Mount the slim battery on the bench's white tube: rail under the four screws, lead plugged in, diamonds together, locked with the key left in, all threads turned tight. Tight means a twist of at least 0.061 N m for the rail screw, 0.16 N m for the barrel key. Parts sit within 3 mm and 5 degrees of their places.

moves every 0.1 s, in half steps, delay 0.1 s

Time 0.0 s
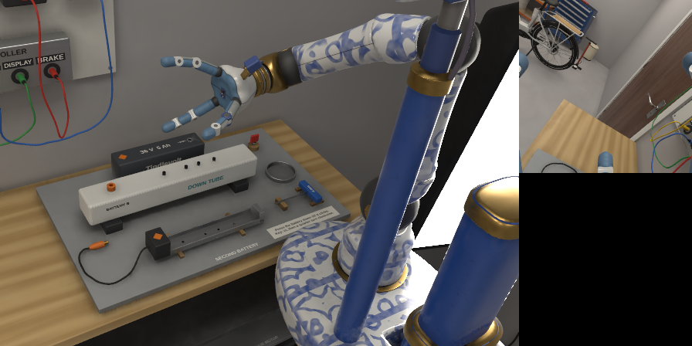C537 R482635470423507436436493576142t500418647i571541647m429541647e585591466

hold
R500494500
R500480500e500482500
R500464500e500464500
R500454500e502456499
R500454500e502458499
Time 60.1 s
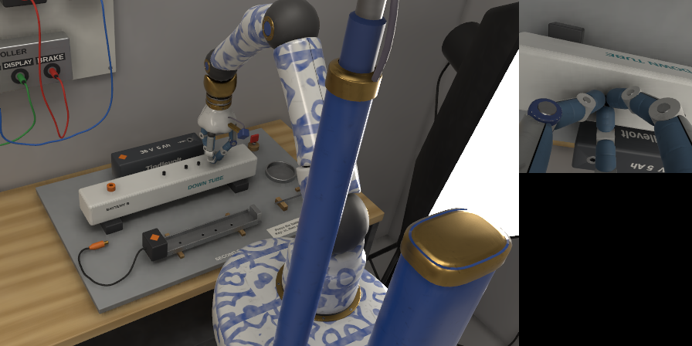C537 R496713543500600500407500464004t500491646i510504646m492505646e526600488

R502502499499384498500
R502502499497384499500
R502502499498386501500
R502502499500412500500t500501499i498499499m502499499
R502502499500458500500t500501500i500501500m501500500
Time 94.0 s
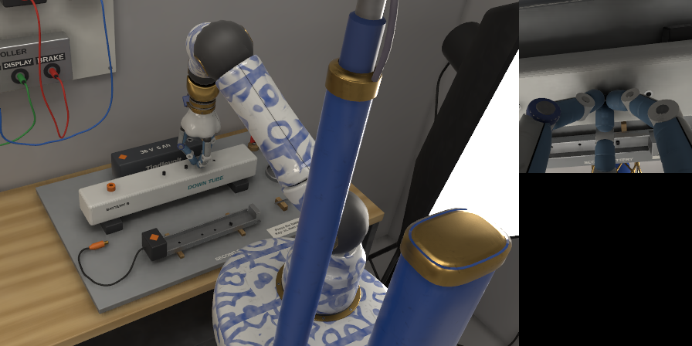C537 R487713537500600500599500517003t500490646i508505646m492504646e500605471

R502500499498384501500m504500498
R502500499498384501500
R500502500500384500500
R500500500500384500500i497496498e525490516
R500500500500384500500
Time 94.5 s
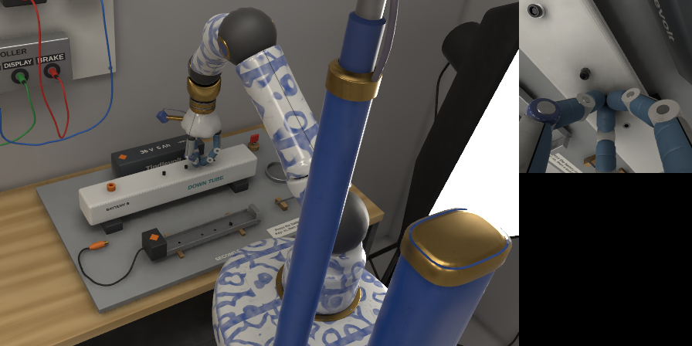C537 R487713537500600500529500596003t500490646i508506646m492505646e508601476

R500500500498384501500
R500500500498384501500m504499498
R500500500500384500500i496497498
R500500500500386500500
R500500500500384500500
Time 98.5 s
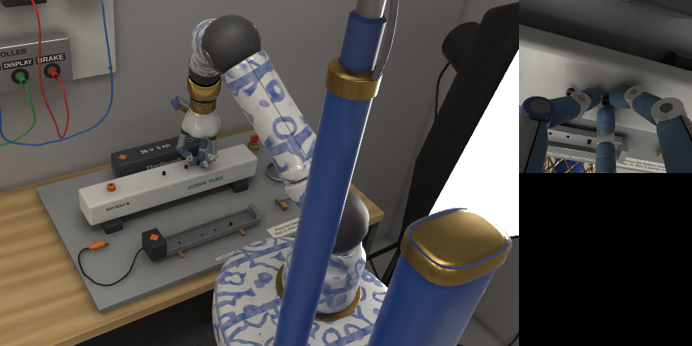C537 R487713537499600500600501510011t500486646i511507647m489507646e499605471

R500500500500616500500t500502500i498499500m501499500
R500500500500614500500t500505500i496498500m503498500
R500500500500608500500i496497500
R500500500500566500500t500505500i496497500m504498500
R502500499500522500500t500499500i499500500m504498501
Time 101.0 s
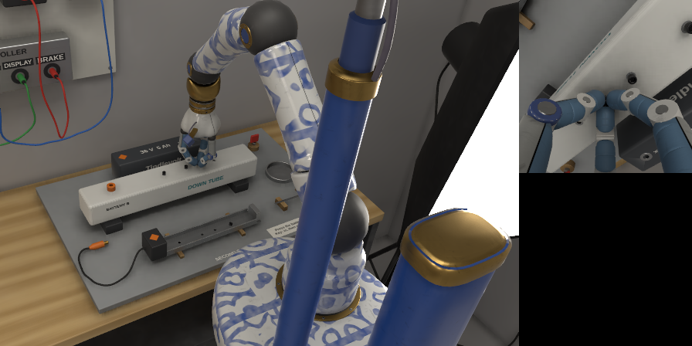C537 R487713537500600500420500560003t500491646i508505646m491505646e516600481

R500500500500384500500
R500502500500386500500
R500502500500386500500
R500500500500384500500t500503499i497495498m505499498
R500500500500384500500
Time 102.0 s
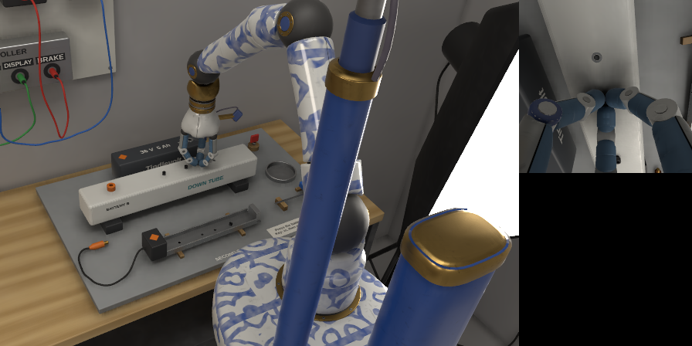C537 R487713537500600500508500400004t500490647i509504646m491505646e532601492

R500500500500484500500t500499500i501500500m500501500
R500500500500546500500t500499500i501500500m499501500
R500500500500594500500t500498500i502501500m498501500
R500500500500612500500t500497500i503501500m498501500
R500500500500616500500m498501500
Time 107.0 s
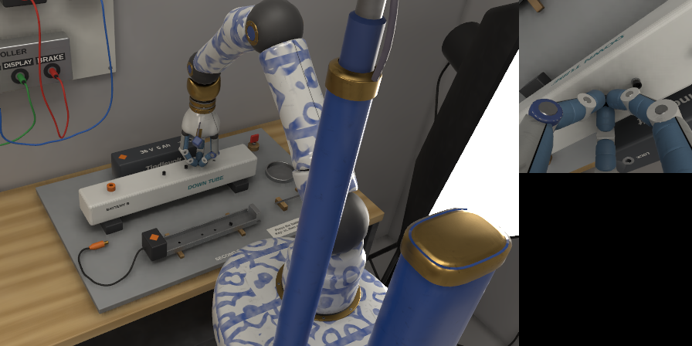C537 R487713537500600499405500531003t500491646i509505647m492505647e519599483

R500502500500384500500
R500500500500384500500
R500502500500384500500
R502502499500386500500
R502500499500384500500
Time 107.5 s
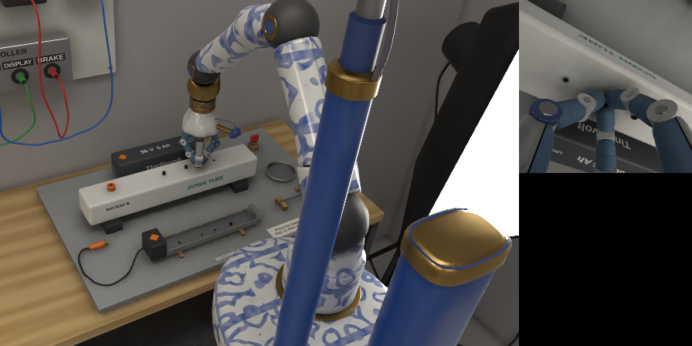C537 R487713537500600499422500437003t500491647i508505647m491505647e525600487

R500502500500384500500
R500502500500384500500
R500500500500392500500t500503499i497497498m505498498
R500500500500434500500t500501499i499499499m502499499
R502500499500486500500t500499500i501500500m499500500
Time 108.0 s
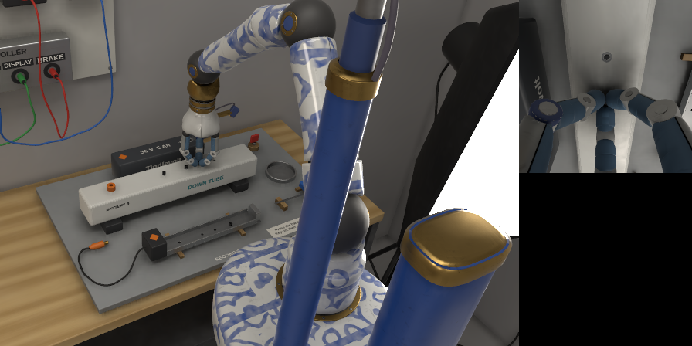C537 R487713538500600500517500401004t500490647i509505647m491505647e534601492

R502502499500546500500t500499500i501501500m499501500
R500500500500594500500t500498500i502501500m498501500e470492482
R500500500500612500500t500498500i502502500m498502500
R500500500500616500500t500498500i502502500m497501500
R500500500500616500500i502501500m498501500
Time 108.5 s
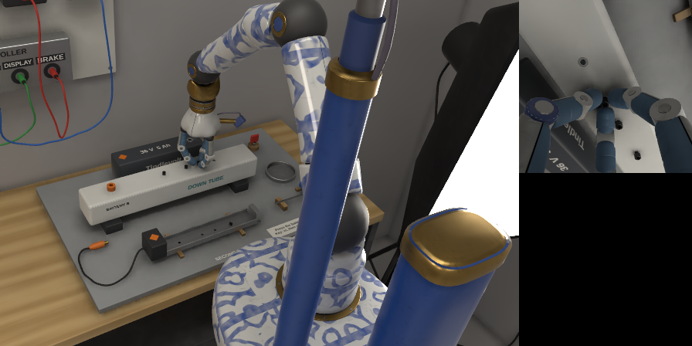C537 R487713537500600499441500419010t500487647i511506647m489507647e527600488

R500500500500616500500
R500500500500616500500
R500500500500616500500
R500500500499614498500t500499499
R500500500499616498500
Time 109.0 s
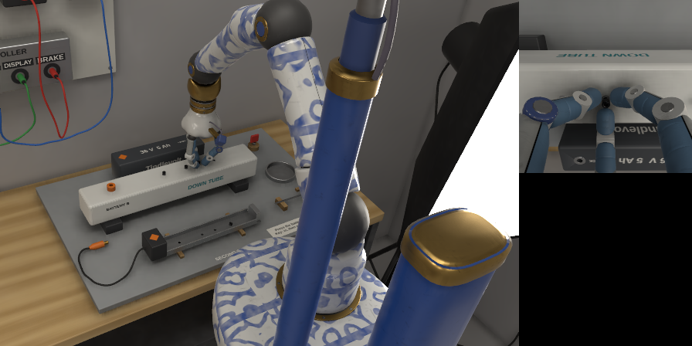C537 R487713537500600499401500516012t500487647i512507647m487507647e520599484

R500500500500616500500
R500500500500614500500
R502500499500616500500t500500501
R500500500500616500500e468506479
R500500500500616500500
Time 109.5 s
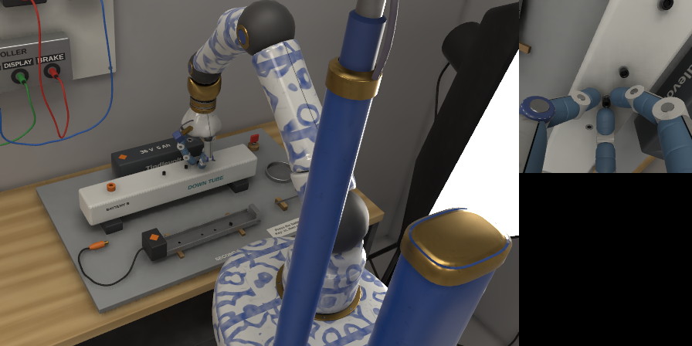C537 R487713537499600499471501596012t500486647i512507647m487507647e512600479

R500500500502614499500
R502500499502616499500
R500498500500616500500
R500500500500614500500
R500500500500614500500
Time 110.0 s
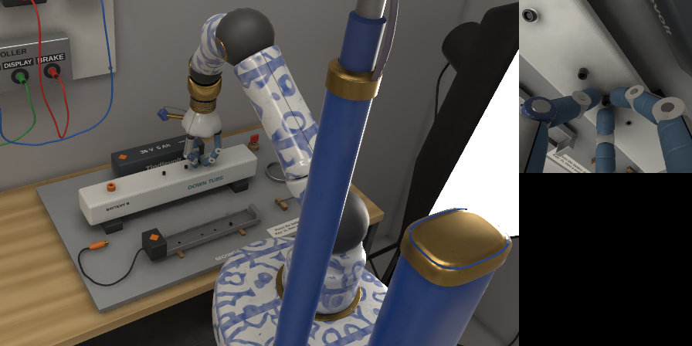C537 R487713537500600500572501569012t500486647i512507647m487507647e504603474

R499500498500616500500
R500500500500616500500m501500500
R500500500500616500500
R500500500502616499500t500503500i497499500m503498500e463524479
R500500500502614499500t500506500i495498500m505497500
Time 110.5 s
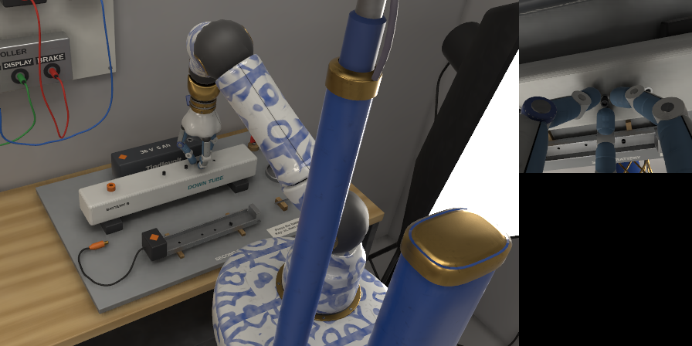C537 R487713537500600500594500466011t500487647i512507647m488507647e496607469

R500500500500608500500
R502500499500566500500i495497500m505497500
R502500499500522500500t500503498i498498498m503498498
Rt500506497i494497496m505496496
Ri495497496
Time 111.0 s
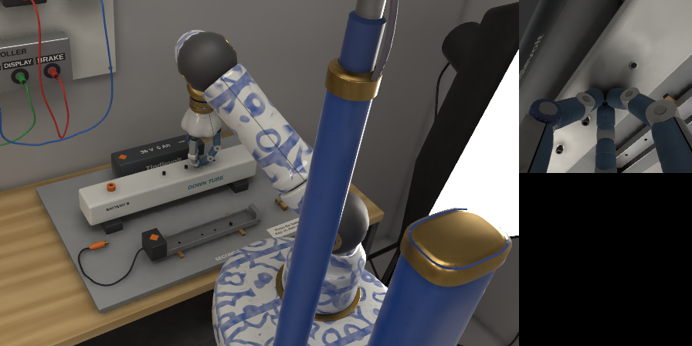C537 R487713537500600500565500424004t500489647i509505647m492505647e492610467

R500500500500492500500
R502500499500450500500i496498498
R503502501500406500500
R503502501500388500500
R502502499499384498500
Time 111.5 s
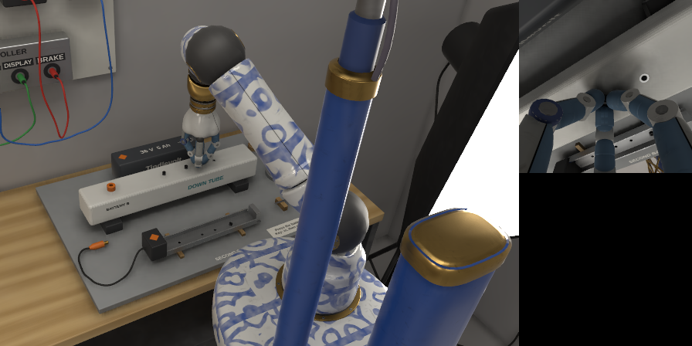C537 R487713537499600500596501472003t500490647i508505646m491504646e497607470

R502502499499384498500e525484516
R502502499500384500500
R502502499500384500500i497496498m505499498
R502502499500382500500
R503502501500382500500
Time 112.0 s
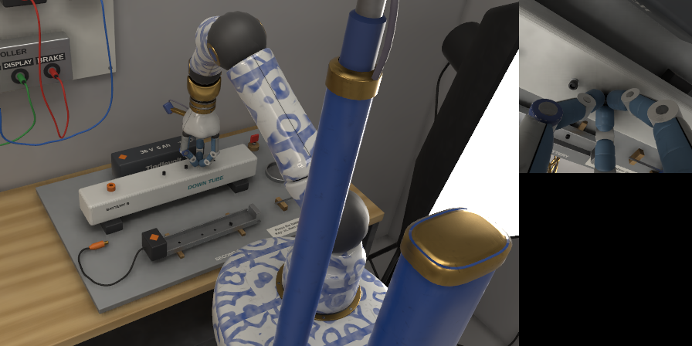C537 R487713537500600500576500565003t500490647i508506646m492504646e503603473

R503502501498384501500
R503502501498384501500
R500502500500384500500
R500502500500384500500
R502502499500382500500e522498515
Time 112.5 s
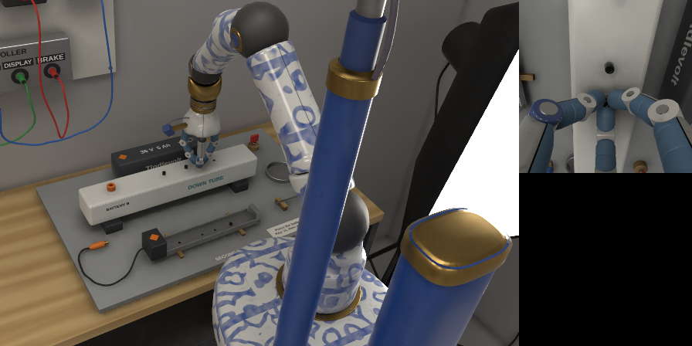C537 R487713537499600500475500597003t500491647i509506647m492505646e512600479

R502502499500384500500
R500502500500384500500
R500502500500384500500
R500502500500384500500
R500502500499382498500
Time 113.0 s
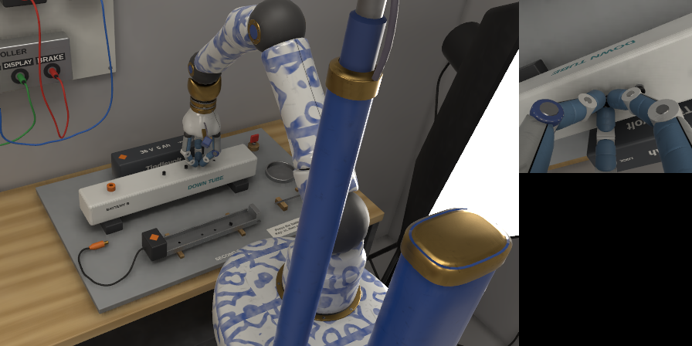C537 R487713537500600499402500521003t500491647i509506647m491505647e519599483

R500502500499384498500
R502502499500384500500
R502502499500384500500
R502502499500384500500
R501502497498382501500
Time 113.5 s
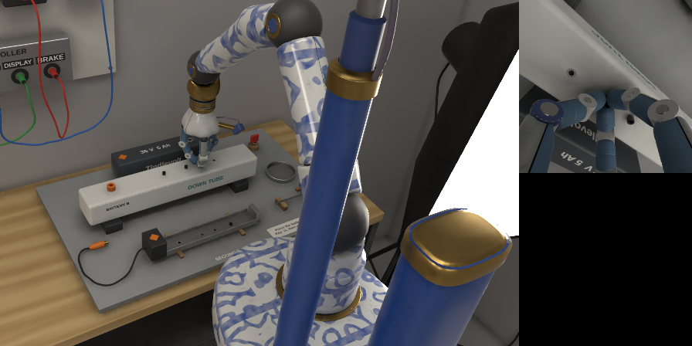C537 R487713538501600500437500422004t500491647i509505647m491505647e526600488

R501502497498384501500
R502502499500392500500t500503498i497497498m505499498
R502502499500432500500t500501499i499499499m502500499
R502502499500484500500t500500499i501500500m500501500
R502502499500544500500t500499500i502501500m499501500e483496489
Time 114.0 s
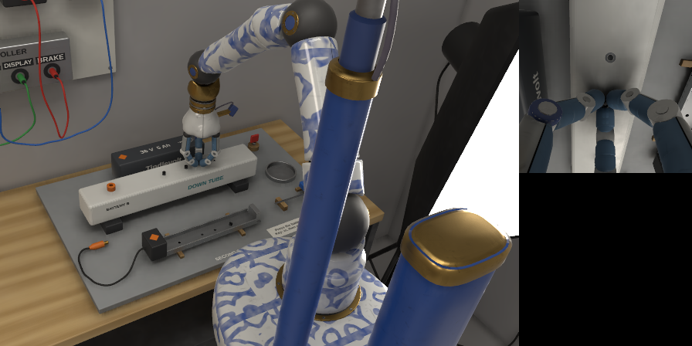C537 R487713538500600500516500401005t500490647i509505646m490505647e534601492

R502500499500592500500t500499500i502501500m498501500
R500500500500614500500t500498500i503502500m497501500
R500500500500618500500t500497500m497501500
R500500500499616498500m497501500
R500500500500616500500t500498500m498501500
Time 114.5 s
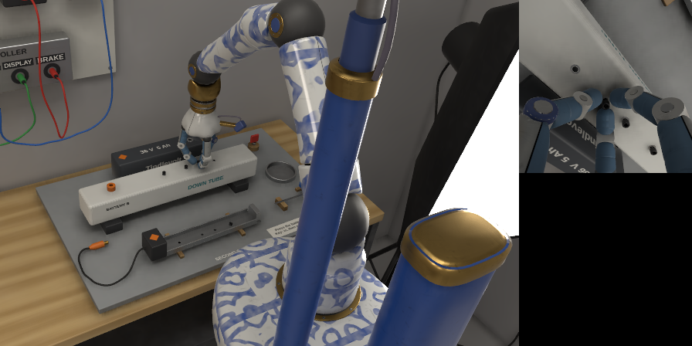C537 R487713537500600499425500434012t500487647i512507646m487507647e526600488

R500500500500616500500
R500500500500616500500
R500500500500616500500m501500500
R500500500500616500500
R500500500500614500500
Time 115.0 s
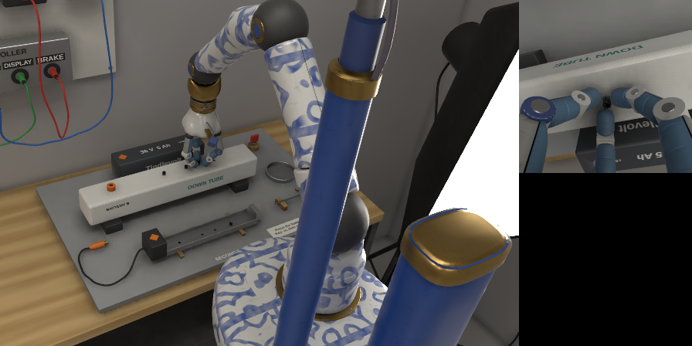C537 R487713537500600499404500527013t500486647i512507646m487508647e520599484

R500500500500614500500
R500500500500616500500
R500500500500616500500e466506480
R500500500500616500500
R500500500500616500500
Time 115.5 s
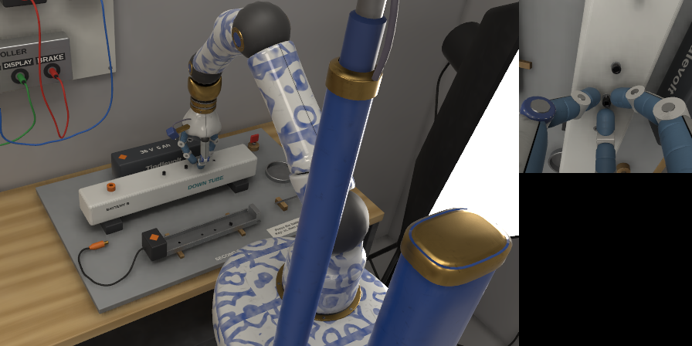C537 R487713537499600499492501600013t500486647i512507646m487508647e511601478

R502500499500616500500
R502500499500616500500m500499500
R500500500500616500500
R500500500500616500500
R500500500500614500500
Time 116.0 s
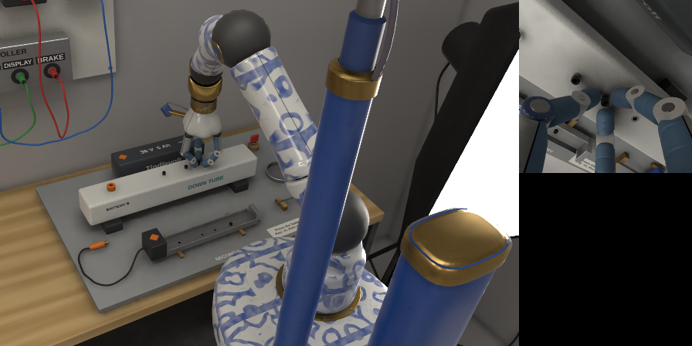C537 R487713537499600499586501551012t500486647i512507646m487507647e503603474

R500500500502614499500
R499500498502616499500e462522477
R499500498500616500500t500503500i498499500m502499500
R500500500500616500500t500505500i496497500m504498500
R501500502500608500500t500505500m504498500
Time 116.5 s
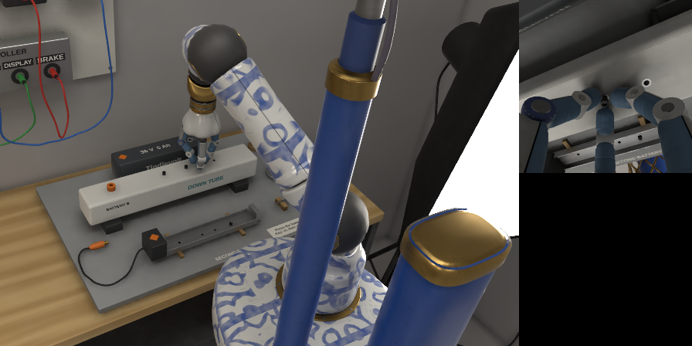C537 R487713537500600500584500446009t500488647i511506647m489506647e494609468

R500500500500566500500t500500499i496497500m505498500
Rt500499499i496497500m503499500
Rt500504498i496498498m503498498
Rt500507498i495498497m504497497
R500502500500492500500t500507498i495498496m505496496
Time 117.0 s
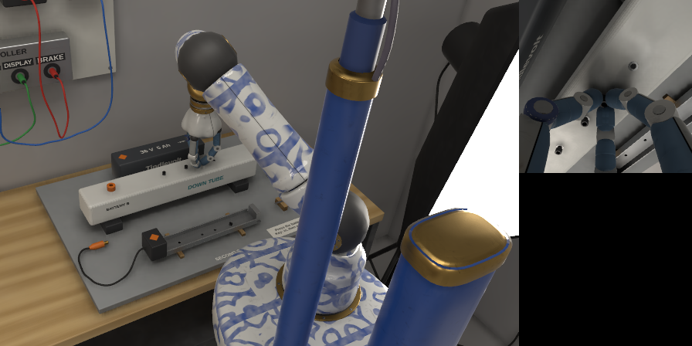C537 R487713537500600500565500424004t500489647i508504647m491505647e492610467

R502500499500452500500i494497496m506496496
R502500499500410500500t500506497m506496496
R502500499500392500500
R502500499500388500500m506497497
R502500499500388500500e525486516
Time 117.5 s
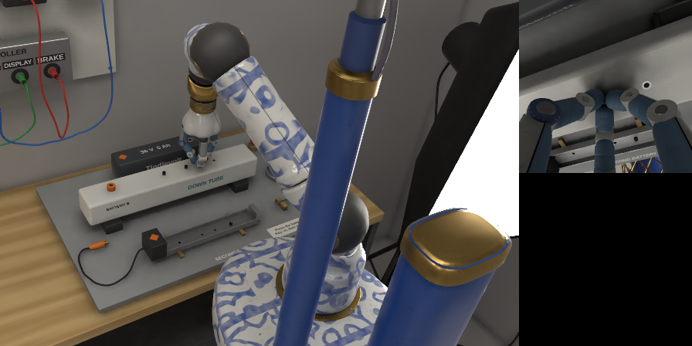C537 R487713537499600500600501492003t500490647i508505646m492504646e498606471

R502500499500386500500
R502500499500386500500
R502500499500388500500i494494496
R500500500500388500500
R500500500499388498500
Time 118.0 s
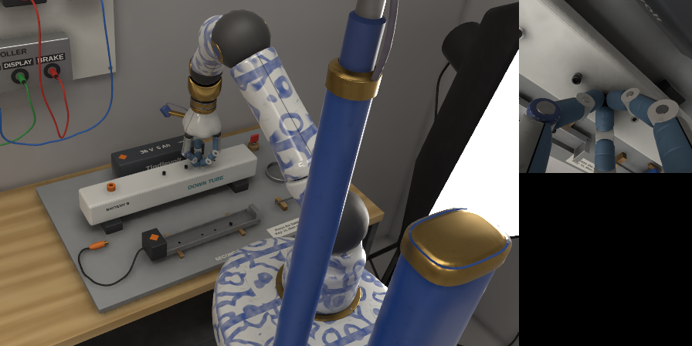C537 R487713537499600500563500578003t500490646i508505646m492504646e504602474

R502500499500388500500
R502500499498388501500
R502500499500388500500
R502502499500388500500
R502500499499388498500
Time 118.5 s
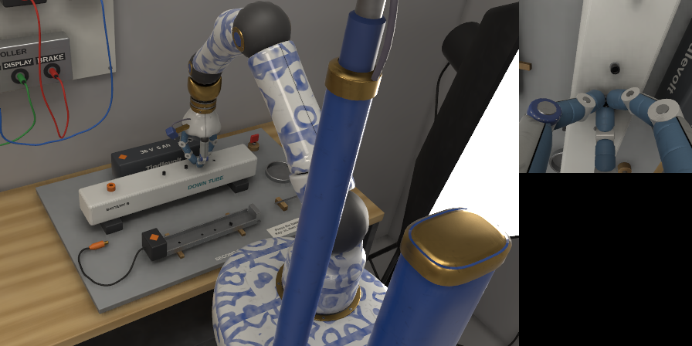C537 R487713537499600500452500588003t500491646i509505646m492504646e514600480

R502500499499388498500
R502500499500388500500
R502500499498388501500
R502502499498388501500e519500514
R500502500500388500500
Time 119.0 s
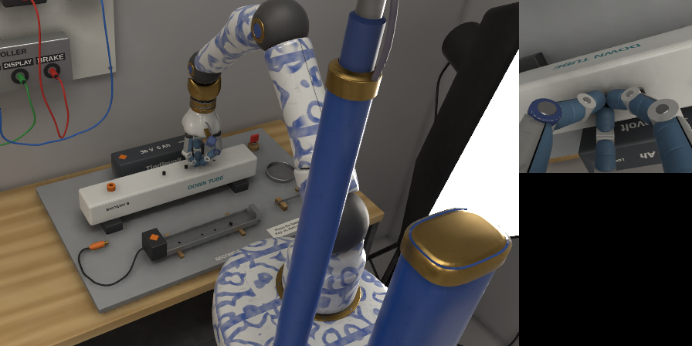C537 R487713537500600499401500511003t500491646i509505646m491505646e520599484

R500500500500388500500t500504499m507497497
R502500499500388500500
R502502499500388500500
R500502500500388500500
R500500500500388500500
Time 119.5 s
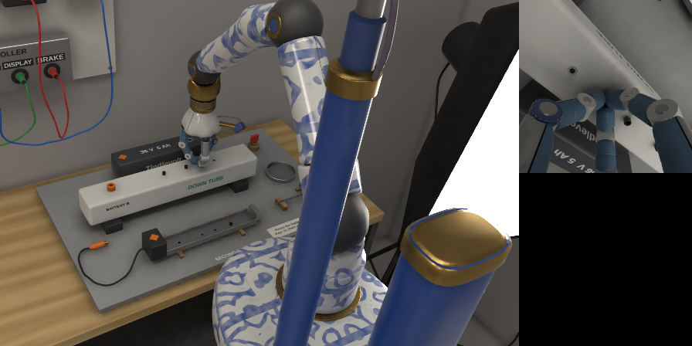C537 R487713537500600499453500412003t500491647i508504646m491505647e528600489

R502500499500394500500
R502500499500422500500
R500498500500454500500
R500496500500474500500
R502492499500484500500t500506497i494497497m507496496
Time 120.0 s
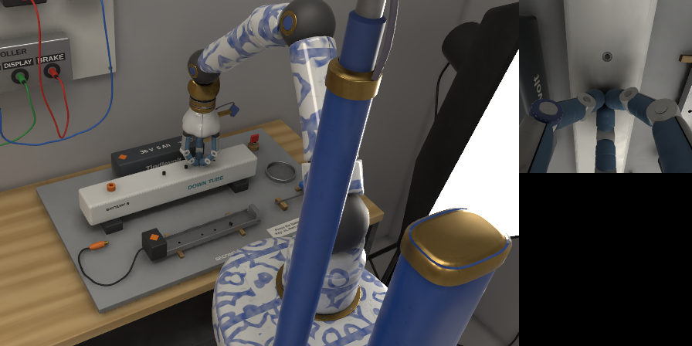C537 R487713537500600500515500401003t500490647i508503646m492505647e533600492

R502488499
R501488497500500500500
R503486489500512500500
R508484477500528500500
R515490457500552500500t500505497i493498496
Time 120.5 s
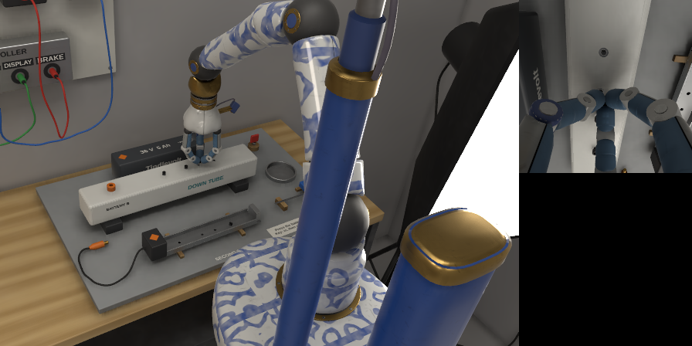C537 R488709535500600500508500400003t500491647i508504646m492505647e534597488

R520498441500572500500
R524502432500584500500
R528504427500590500500
R528510427497586499500
R526518431497576499500
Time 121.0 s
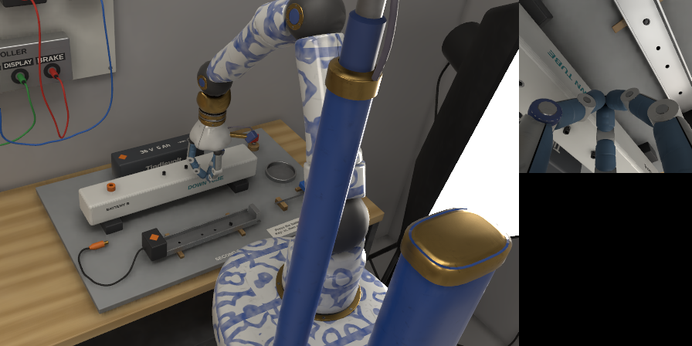C537 R494710518500600500442500418003t500491646i508505646m492505647e533590477

R522532440499554498500
R519542448500532500500
R516548459500514500500
R513548465
R509538475
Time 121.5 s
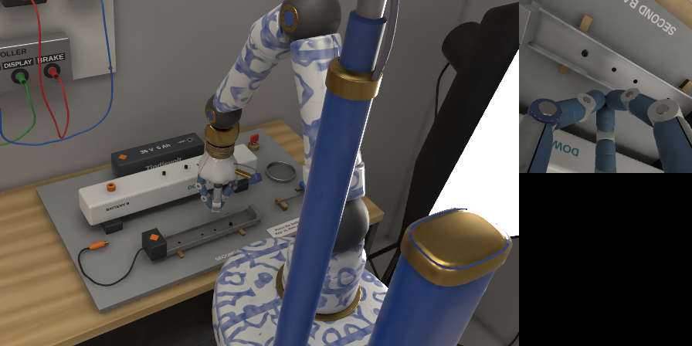C537 R500722503500600500417500444003t500491646i508505646m492505647e529589473

R506524485
R503510494
R501502497
hold
hold
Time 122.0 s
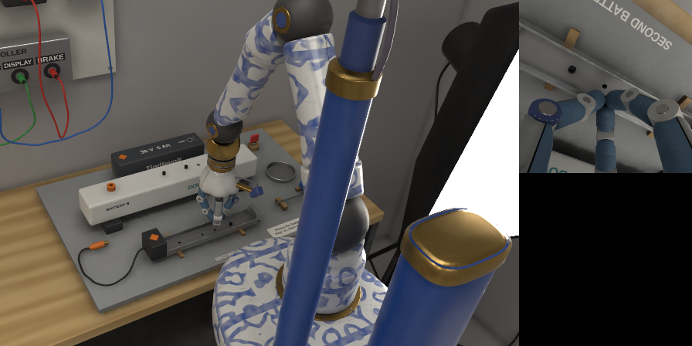C537 R501725501500600500417500444003t500491646i508505646m492505647e528590474

R501506502498502501500
R499512503
R499520503
R498524501
R498520501500502500500
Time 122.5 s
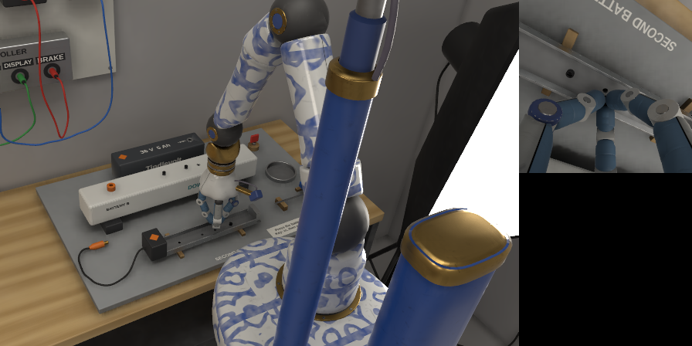C537 R501729501500600499417500445003t500491646i508505646m492505647e526593478

R500514500
R500508500
R500506500
hold
hold
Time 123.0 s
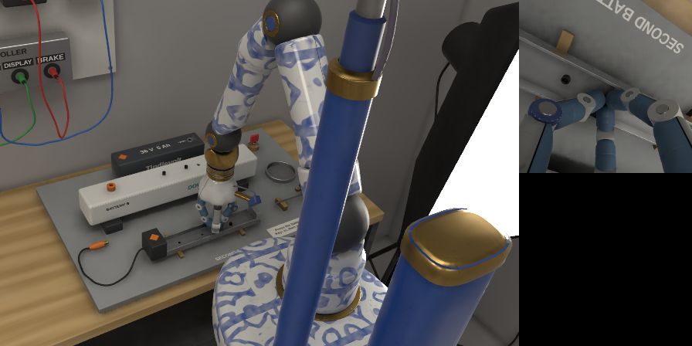C537 R501731501500600499416500446003t500491646i508505646m492505646e524594479

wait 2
R500500500t500503499i495498498m505496497
Rt500501499i498499499m502499499
Rt500499500i501500500m500501500
Ri501501500m499501500
Rt500499500i502501500m498501500
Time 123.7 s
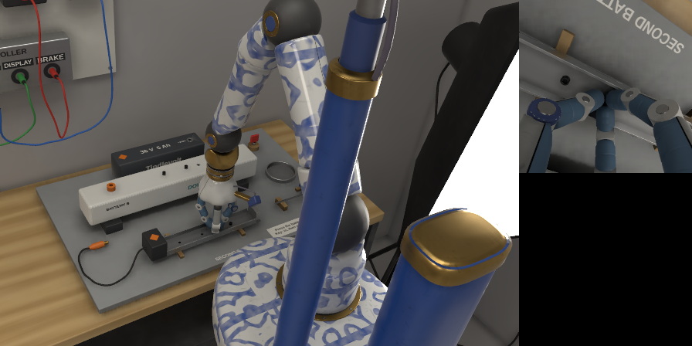C537 R501731501500600499416500446005t500489647i509505646m491505647e524594479

Rt500498500i503502500m497501500
Rm497501500
hold
Ri503501501m496502501
R500488500i504501501
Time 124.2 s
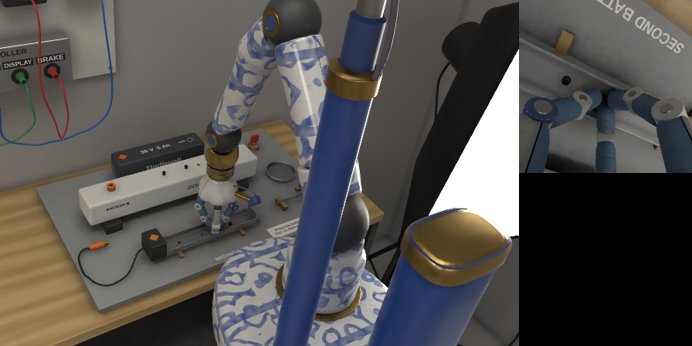C537 R501731501500600499416500446007t500487647i509506645m490506646e524594479

R501478502500502500500t500498499i506502501m494502501
R499478503500512500500t500498500i502501501m497501501
R496482505500528500500t500498500m499500500
R491476509500552500500m501500500
R490466515500574500500
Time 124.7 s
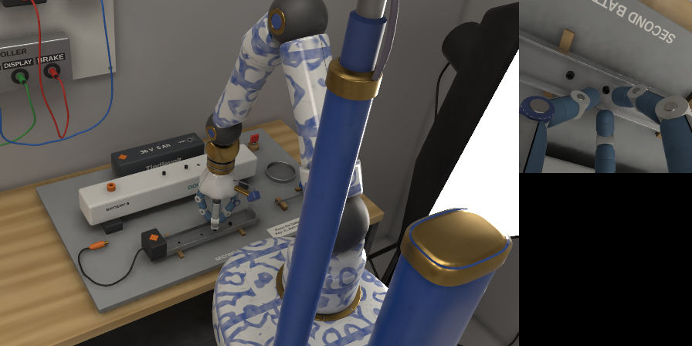C537 R500727502500600499411500455015t500485647i513508646m486508647e526592476

R489460517500592500500
R487456518500602500500
R487454518500604500500
R487454521500606500500e489490463
R487460521500606500500
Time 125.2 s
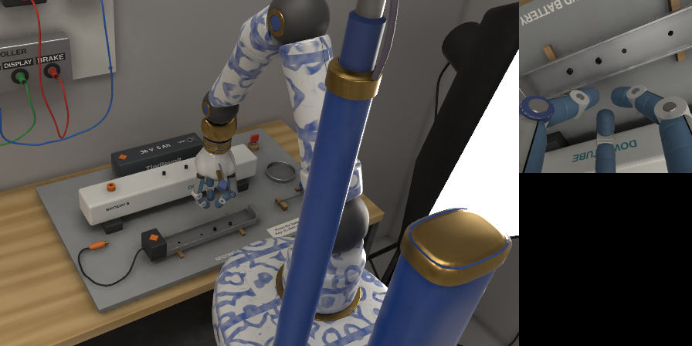C537 R497716506499600499408500539014t500485647i513507646m487508647e526588467

R485466522500606500500
R483478528500606500500
R482488530500606500500
R479496532500606500500
R479502532500606500500
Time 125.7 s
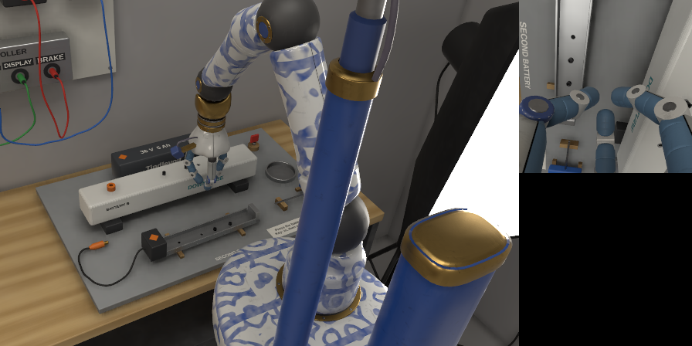C537 R493708513499600500485500599014t500485647i513507646m487508647e520588463

R477504533500606500500
R479502532502606499500
R479502532502606499500
R477502533500606500500
R478504535500606500500
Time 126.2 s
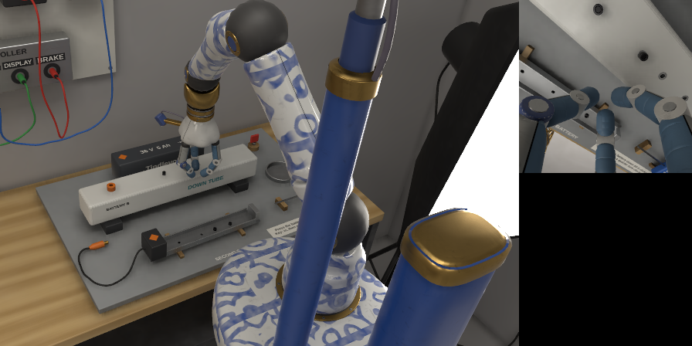C537 R486709523500600500582500557014t500485647i513507646m487508647e506596464

R478504535503604501500
R480502529503596501500
R484502525500584500500
R487502518500562500500
R492502511500538500500
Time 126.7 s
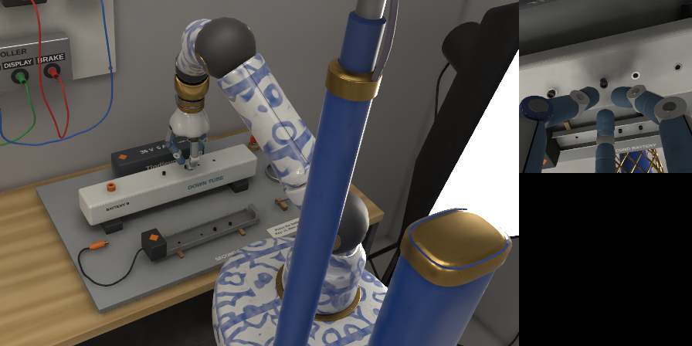C537 R480710532501600499596499472014t500485647i513507646m487508647e497604465

R498500505500518500500e488510495
hold
hold
hold
R499508498501500502500
